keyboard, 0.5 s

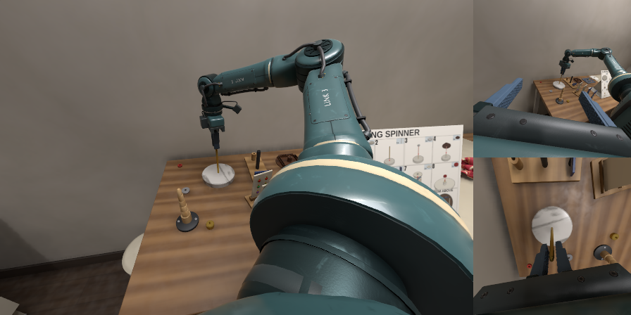R -79 310 539, 1 100 0, 35 0 -94, 15. L -422 69 -19, 33 14 93, 94 3 -34, 110. Base. Head -55 35. Camera 1335, 0 57 82, 100 0 0

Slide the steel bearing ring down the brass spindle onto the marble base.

R> r7 z8
